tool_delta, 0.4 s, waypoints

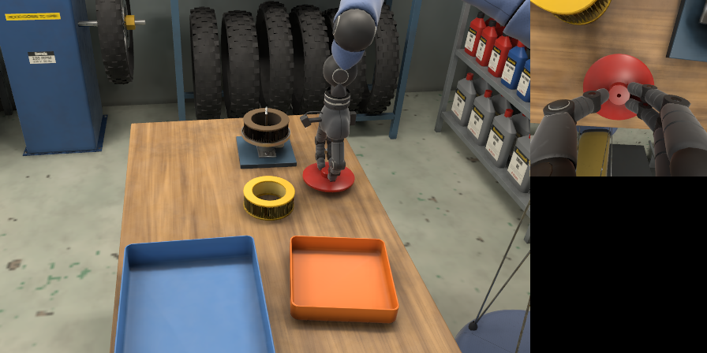R 182 760 1155, 0 100 0, -16 0 99, 28, tips 0 -27 176, 15 24 178, -15 22 178. Camera 805, 1 56 83, 100 -3 0

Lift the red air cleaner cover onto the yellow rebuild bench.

R500501518500501500486t500508498i500494498m500494498
